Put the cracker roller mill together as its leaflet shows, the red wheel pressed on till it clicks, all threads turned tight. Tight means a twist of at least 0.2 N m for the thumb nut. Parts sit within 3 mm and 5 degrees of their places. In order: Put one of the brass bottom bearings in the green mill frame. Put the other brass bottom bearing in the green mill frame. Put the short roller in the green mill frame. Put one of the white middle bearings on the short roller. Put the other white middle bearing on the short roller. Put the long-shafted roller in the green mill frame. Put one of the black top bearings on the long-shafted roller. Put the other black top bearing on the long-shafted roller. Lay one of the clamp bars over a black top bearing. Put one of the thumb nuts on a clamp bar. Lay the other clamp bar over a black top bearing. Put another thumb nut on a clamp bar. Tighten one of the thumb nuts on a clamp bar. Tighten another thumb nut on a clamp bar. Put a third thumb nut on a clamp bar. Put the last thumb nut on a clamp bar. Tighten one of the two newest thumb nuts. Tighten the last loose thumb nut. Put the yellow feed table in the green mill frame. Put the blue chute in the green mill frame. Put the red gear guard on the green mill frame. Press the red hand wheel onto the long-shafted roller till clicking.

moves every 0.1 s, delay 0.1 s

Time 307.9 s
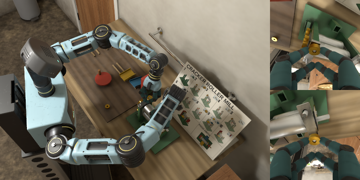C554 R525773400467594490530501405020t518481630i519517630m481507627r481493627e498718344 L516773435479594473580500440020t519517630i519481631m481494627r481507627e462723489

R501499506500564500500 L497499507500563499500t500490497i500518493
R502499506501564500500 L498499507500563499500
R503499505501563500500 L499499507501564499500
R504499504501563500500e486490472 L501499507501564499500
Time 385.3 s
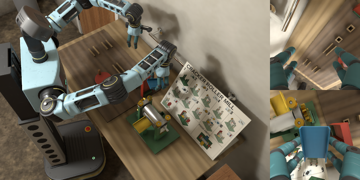C554 R530766451488599490470506595051t519467631i519534631m481534631r481467631e480712405 L499757522501598521481521404085t519551631i519449631m481449631r481551631e431710549

R511513478499505500500 L509504463494443489500e514497475
R505506489 L509503463494443490500
L509503463494443491500
L508503464494443492500
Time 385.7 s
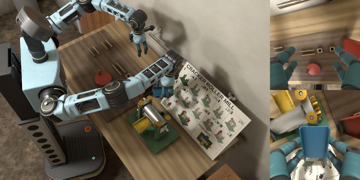C554 R535770444487599490476507597051t519467631i519534631m481534631r481467631e482716402 L504758508501599515552513415085t519551631i519449631m481449631r481551631e437709540

L509504464494442493500
L509505463494442494500
L509507463494442495500
L509510463494442496500
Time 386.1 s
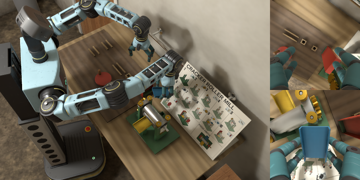C554 R535770444487599490476507597051t519467631i519534631m481534631r481467631e481716402 L508760494500600509596502471085t519551631i519449631m481449631r481551631e441710531

L508513465495444497500
L507516468495449498500
L506519473496457498500
L505519480497467499500
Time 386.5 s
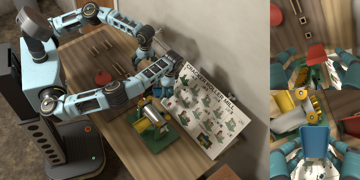C554 R535770444487599490476507597051t519467631i519534631m481534631r481467631e481716402 L512765482500600503592499538085t519551631i519449631m481449631r481551631e445713520

L502515487498478499500
L500508494
hold
hold
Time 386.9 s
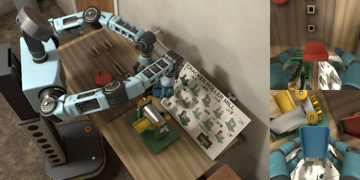C554 R535770444487599490476507597051t519467631i519534631m481534631r481467631e481716402 L513770477500600501580500560085t519551631i519449631m481449631r481551631e447716516

hold
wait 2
R497499502 L498500502
hold
hold
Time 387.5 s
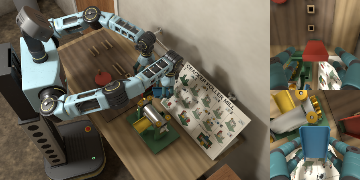C554 R535770444487599490476507597051t519467631i519534631m481534631r481467631e481716402 L513770477500600501580500560085t519551631i519449631m481449631r481551631e447716516

hold
L498499501
hold
R498499499500499500500 L497501501
R501498493501493499500 L497510502499499500500
R505498485502485498500 L496520504499498500500
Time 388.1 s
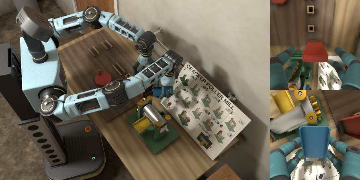C554 R535770444487599490476507597051t519467631i519534631m481534631r481467631e481716402 L513770478500600501580500560085t519551631i519449631m481449631r481551631e447716517

R508501477503477498500 L497524503
R510508473503474497500 L498521502500499500500
R509521475502476498500 L498512500
R506532481501481498500 L498505500
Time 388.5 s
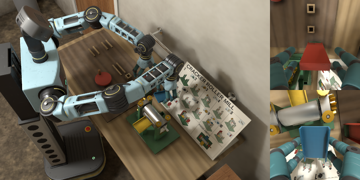C554 R538771437492599491453504588051t519467631i519534631m481534631r481467631e482715395 L513778479500600500579500562085t519551631i519449631m481449631r481551631e447719519

R503536489500489499500
R500531495500495499500
R499519499500498499500
hold
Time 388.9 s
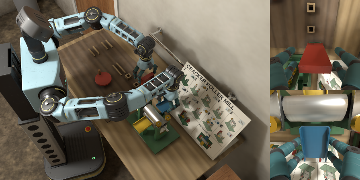C554 R541783432495599490439504579051t519467631i519534631m481534631r481467631e483720391 L513779478500600500579500562085t519551631i519449631m481449631r481551631e447719519

hold
Rt500510499i500483497r500516497
L498500501
Lm500508500r500492500
hold
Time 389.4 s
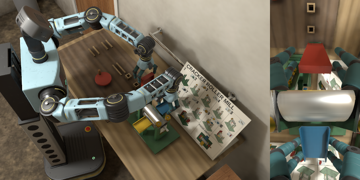C554 R541785432495599490438505578051t519467631i519534631m481534631r481467631e483721390 L513779478500600500579500562085t519551631i519449631m481449631r481551631e447719519

R498499500
hold
Lr500497500
Rm500484497 Lm500502500r500496500
Ri500484497 Lm500503500r500494500
Lm500504500r500493500
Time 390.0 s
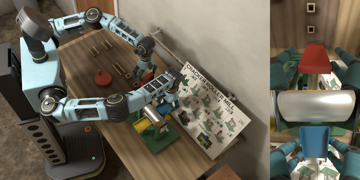C554 R541785432495599490438505578051t519467631i519534631m481534631r481467631e483721390 L513779479500600500579500562085t519551631i519449631m481456631r481543631e447719519

Lm500505500r500493500
Lm500506500
Lm500507500
Lm500508500
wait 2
R496505500
R495511499
R495513499
R497509500
